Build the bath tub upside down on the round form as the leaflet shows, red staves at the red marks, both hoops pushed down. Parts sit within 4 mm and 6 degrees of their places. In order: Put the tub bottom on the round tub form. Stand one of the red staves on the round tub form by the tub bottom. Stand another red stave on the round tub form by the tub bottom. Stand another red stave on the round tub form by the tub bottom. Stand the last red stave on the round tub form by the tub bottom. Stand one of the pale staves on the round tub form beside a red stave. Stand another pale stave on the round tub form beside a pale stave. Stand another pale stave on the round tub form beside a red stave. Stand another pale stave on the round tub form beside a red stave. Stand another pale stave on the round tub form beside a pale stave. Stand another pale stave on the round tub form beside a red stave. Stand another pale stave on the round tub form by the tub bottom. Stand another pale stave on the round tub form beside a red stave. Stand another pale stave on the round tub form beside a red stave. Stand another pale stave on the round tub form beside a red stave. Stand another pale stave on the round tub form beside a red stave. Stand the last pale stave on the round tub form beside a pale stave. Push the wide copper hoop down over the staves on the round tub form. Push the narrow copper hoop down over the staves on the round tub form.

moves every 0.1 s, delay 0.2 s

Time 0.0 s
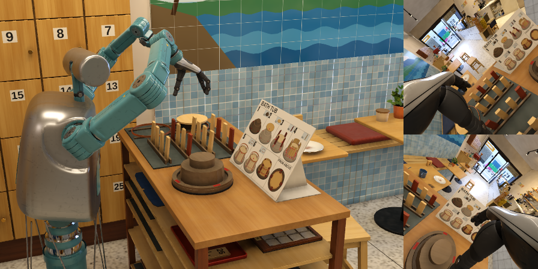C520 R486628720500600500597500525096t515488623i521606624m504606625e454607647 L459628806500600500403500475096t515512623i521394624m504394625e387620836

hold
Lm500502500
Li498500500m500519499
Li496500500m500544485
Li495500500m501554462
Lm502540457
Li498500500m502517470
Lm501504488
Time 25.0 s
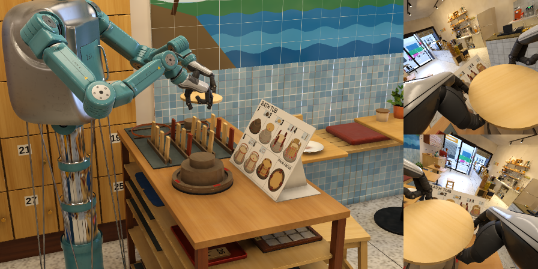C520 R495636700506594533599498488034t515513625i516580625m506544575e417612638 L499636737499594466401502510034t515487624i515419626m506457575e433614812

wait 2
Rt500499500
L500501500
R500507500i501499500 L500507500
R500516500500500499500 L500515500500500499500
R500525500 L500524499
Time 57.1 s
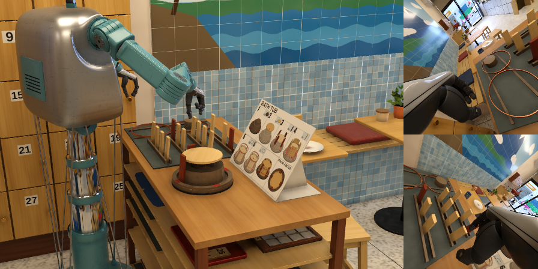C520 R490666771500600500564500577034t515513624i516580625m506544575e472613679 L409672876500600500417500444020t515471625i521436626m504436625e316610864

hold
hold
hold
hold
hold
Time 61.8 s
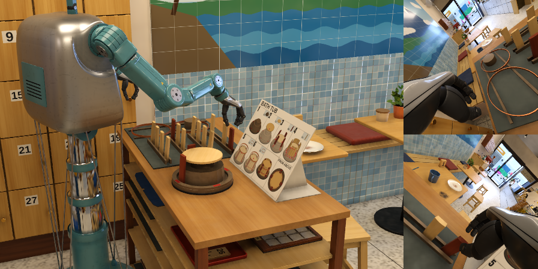C520 R530684794497600499594503534028t515526624i521568625m504569625e465636727 L409675876500600500417500444020t515471625i521436626m504436625e315620861

R499513500500501500500t500503500i500496500m500496500
R500508500t500503500i500496500m500496500
Rt500503500i500496500m500496500
Rt500503500i500496500m500496500
Rt500503500i500496500m500496500
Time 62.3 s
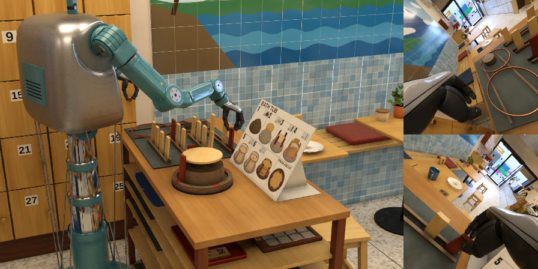C520 R530689794497600499594503533016t516531624i521561625m504562625e464636728 L409675876500600500417500444020t515471625i521436626m504436625e315620861

Rt499503500i500496500m500495500
Rt499501500m500495500
R500498500i500499500m500499500
R500490500t501506498i500497498m500500499
R500479500500499500500t501512496i500494497m500498498
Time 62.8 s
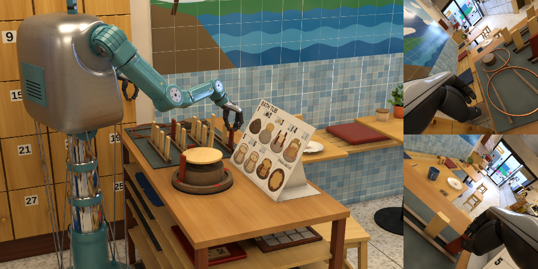C520 R530689794497600499594503533008t515533624i521556626m504556626e464636728 L409675876500600500417500444020t515471625i521436626m504436625e315620861

R500464500500493500500t502515495i499491497m500496498
R500453500500488501500
R500446500500484501500t501513496
R499445498500481500500
R494451487500480500500
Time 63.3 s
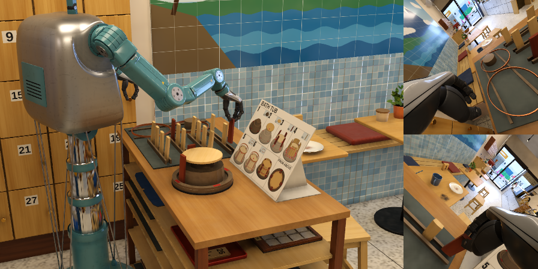C520 R530678794497600499592503539006t515535624i521556625m504557625e467634725 L409675876500600500417500444020t515471625i521436626m504436625e315620861

R488461473500481501500
R481477460500481501500
R478490453500480501500
R476497449499480501500
R476498448499481501500
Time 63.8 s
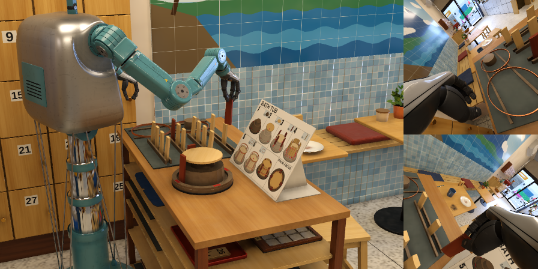C520 R527653787498600498574503567006t515535624i520556625m504557625e473630711 L409675876500600500417500444020t515471625i521436626m504436625e315620861

R478499448500481501500
R480499447500481501500
R483498446500481501500
R485498446499480501500
R487499445499480501500
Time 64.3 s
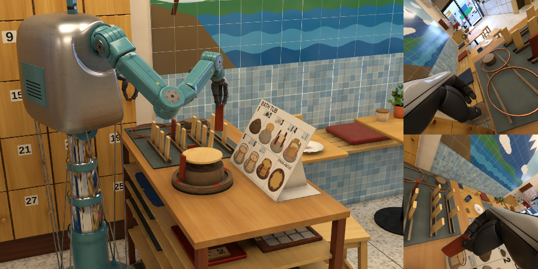C520 R514652757499600497543503590006t515535624i520556625m504557625e467628681 L409675876500600500417500444020t515471625i521436626m504436625e315620861

R490499445500481501500
R494499444500481501500e480495478
R496500443499481501500
R499500443499481501500
R501500443499481500500
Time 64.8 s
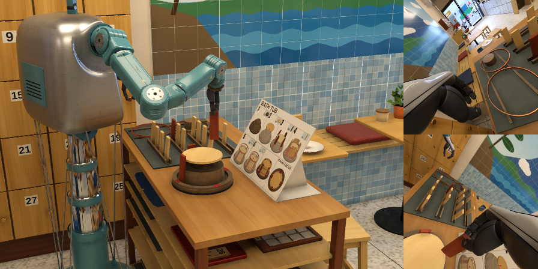C520 R508650728500600497509503600006t515535624i520556625m504557625e456622663 L409675876500600500417500444020t515471625i521436626m504436625e315620861

R504502444499481500500
R505508447499480501500
R503525464499480501500
R501543483499482500500
R498553496499485500500
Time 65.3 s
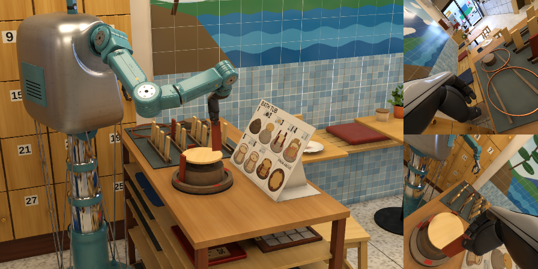C520 R508652699501600497474503597006t515535624i520556625m504557625e453617657 L409675876500600500417500444020t515471625i521436626m504436625e315620861

R497552502499488500500
R498543503
R499531503500498500500
R499517501
R499507501
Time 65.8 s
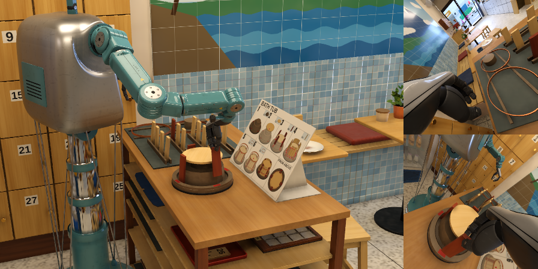C520 R508676696501600497451503587006t515535624i520556625m504557625e455621661 L409675876500600500417500444020t515471625i521436626m504436625e315620861

hold
R500500500
hold
hold
R500503501501501500500
R499505504502502501500
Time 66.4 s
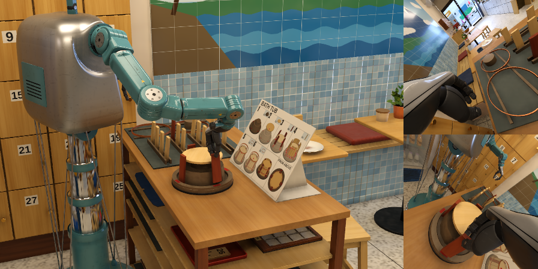C520 R507681696501600497451503587006t515535624i520556625m504557625e455622663 L409675876500600500417500444020t515471625i521436626m504436625e315620861

R498506506502502502500
R497505506
R497505505501501500500
R497506504t500512496i500491496m501495498
R498507503
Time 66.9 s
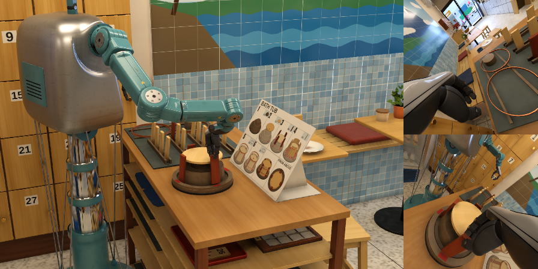C520 R507683699499600499453500588006t515535624i520556625m504557625e455624664 L409675876500600500417500444020t515471625i521436626m504436625e315620861

R499507502
R500505500
R500503500
hold
hold
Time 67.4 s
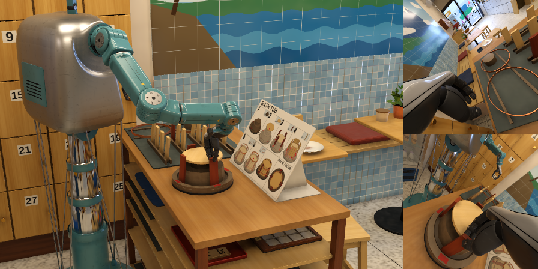C520 R506686700500600500453500588006t515535624i521555625m505557625e454625665 L409675876500600500417500444020t515471625i521436626m504436625e315620861

hold
Rt501506499i500496499m500498499
Rt499500500i500499500m500499500
Rt500499500i500501500m500501500
Rt500499500i500502500m500502500
Rt500499500i500502500m500503500
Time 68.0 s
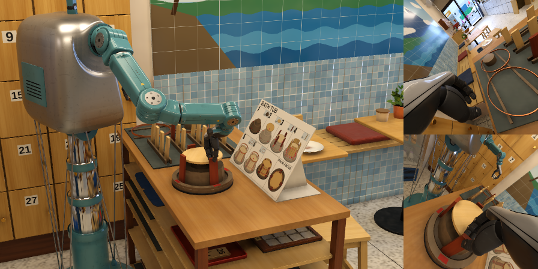C520 R506686700500600500453500589008t515534624i521556625m505557625e454625665 L409675876500600500417500444020t515471625i521436626m504436625e315620861

Rt500498500i500503500m500503500
Rt500496500i500503500m500504500
Rt500497500i500505500m500504500
Rt500499500
Ri500503500
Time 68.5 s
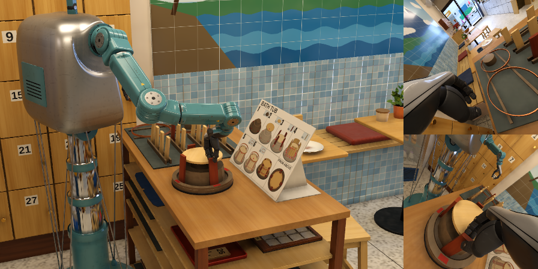C520 R506686700500600500453500589016t515530624i521560625m505562625e454625665 L409675876500600500417500444020t515471625i521436626m504436625e315620861

hold
hold
R500491500t500495500i500505500m500505500
R500481502500501500500
R502476514500506500500i500504500
R503477528499512500500
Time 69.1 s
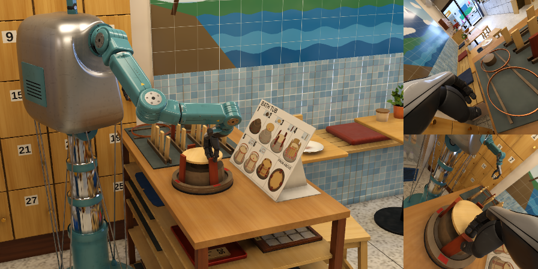C520 R506685700500600500454500589021t515529624i521565625m504565625e454625664 L409675876500600500417500444020t515471625i521436626m504436625e315620861

R504485541499516500500
R504495549500517500500
R504500553501517500500
R505500554500517500500
R505500554500518500500
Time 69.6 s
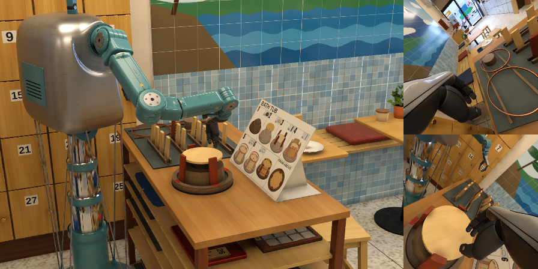C520 R507676716500600499473501596029t515525624i521569625m504569625e453627666 L409675876500600500417500444020t515471625i521436626m504436625e315620861

R504500554501518499500
R502500554501517499500
R501500554500517500500
R498500554500518500500
R494501553500518499500
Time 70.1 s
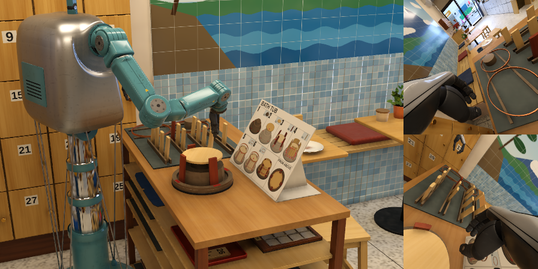C520 R509676744499600498505502600029t515525624i521569625m504569625e456634678 L409675876500600500417500444020t515471625i521436626m504436625e315620861

R489501552500518499500
R486500551500517500500e491518540
R482499551500517500500
R479500550500518500500
R476500547500518499500
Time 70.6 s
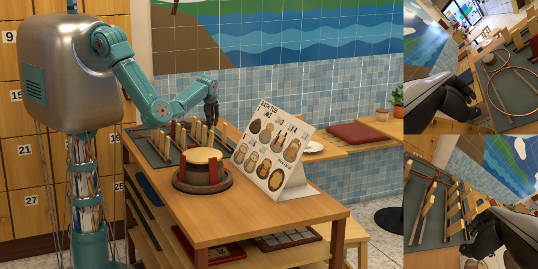C520 R506676772499600498537503593029t515525624i521569625m504569625e455643696 L409675876500600500417500444020t515471625i521436626m504436625e315620861

R473500545500517499500
R469500543500517500500e481507537
R467500542500517500500e490501532
R466501541500518500500e499496528
R465501540500518500500e503493530
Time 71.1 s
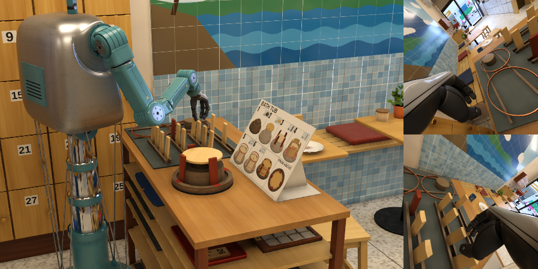C520 R492676797498600498564503577029t515525624i521569625m504569625e446649718 L409675876500600500417500444020t515471625i521436626m504436625e315620861

R464501539500517500500e502491534
R465501539500517500500e501488538
R466503538500517500500e494487541
R468507535500517501500e488487541
R477514525500512501500e491490528
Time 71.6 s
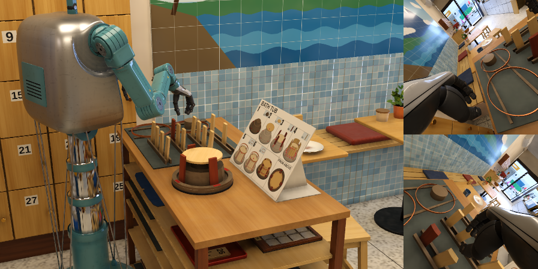C520 R473677819497600498585503552029t515525624i521569625m504569625e446645736 L409675876500600500417500444020t515471625i521436626m504436625e315620861

R488518513500507500500e498493514
R496514504e503496504
R499506501501501500500e505498500
R501502500
hold
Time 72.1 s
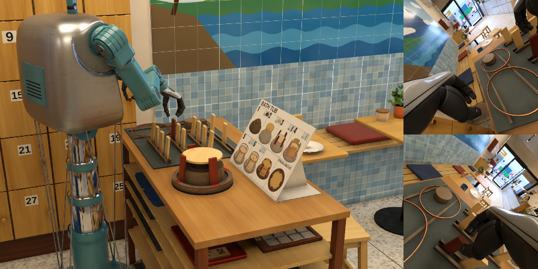C520 R463683830497600498594504535029t515525624i521569625m504569625e443640748 L409675876500600500417500444020t515471625i521436626m504436625e315620861

hold
hold
R500505499t500505500i500495500m500495500
R501510500500501500500e503499499
R501513500i500495500m500495500e505497500
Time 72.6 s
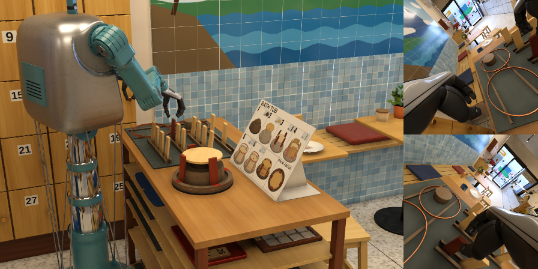C520 R463684830497600499594503535029t515525624i521569625m504569625e444640748 L409675876500600500417500444020t515471625i521436626m504436625e315620861

R501512500t500504500i500495500m500495500e505498499
R501507500i500495500m500495500e503499499
Rt500504500i500495500m500494500
R500500500t500504500i500495500m500494500
Rt500504500i500495500m500494500
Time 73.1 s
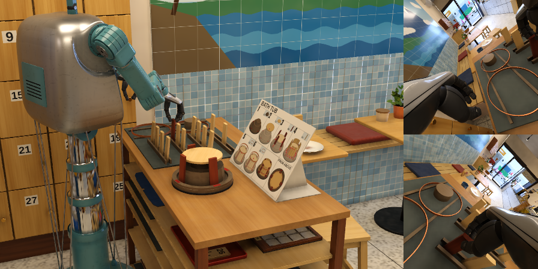C520 R464689830497600499594503534013t515532624i521560625m505560626e446639748 L409675876500600500417500444020t515471625i521436626m504436625e315620861

Rt500499500i500494500m500497500
Rt501504499i499498499m500499499
R500499500t501511497i499496498m500498498
R500491500t502517494i499493496m500496497
R500479500501498500500t501515495
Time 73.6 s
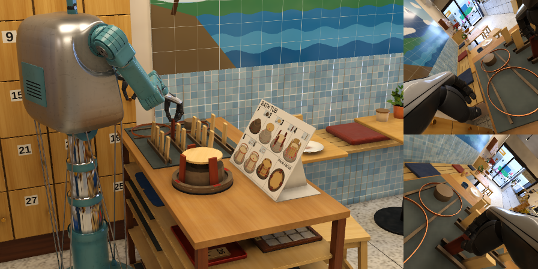C520 R464689830497600499594503534008t515533625i521556626m504556626e446639748 L409675876500600500417500444020t515471625i521436626m504436625e315620861

R501464501501489501500i500490496m500494497
R501453501500479501500
R501447500499472500500m500494498
R501447498500468500500e532484490
R507452488500466500500e536483481
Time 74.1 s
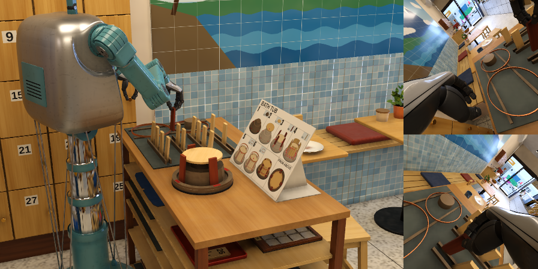C520 R464672830497600499585503553006t515535624i522556625m504556625e451638746 L409675876500600500417500444020t515471625i521436626m504436625e315620861

R514460476500466500500e537484470
R521475464499466501500
R525489456499466501500
R527497452500466501500
R528498452500466501500
